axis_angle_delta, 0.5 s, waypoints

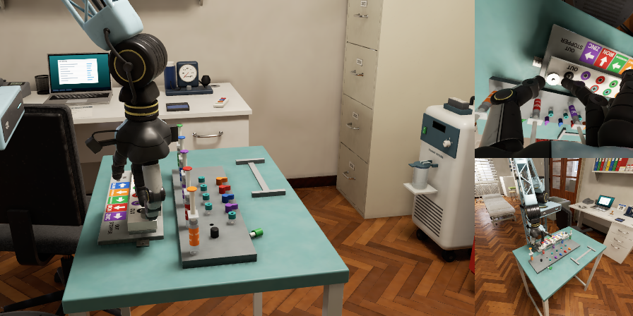R 455 -359 70, -1 9 -100, -17 98 9, 30, tips 0 -29 175, 30 122 159, 0 24 178, -30 122 159. Camera 395 -1228 466, 25 91 -34, 96 -27 -1

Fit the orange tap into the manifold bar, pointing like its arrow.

position: 4.0 3.6 8.9; rotation: 0.14 0.13 -0.98 0.2; gripper: 2.5; thumb: 0.0 0.3 0.0; index: 0.0 0.3 -0.2; middle: 0.0 -0.3 0.0; ring: 0.0 0.3 -0.2
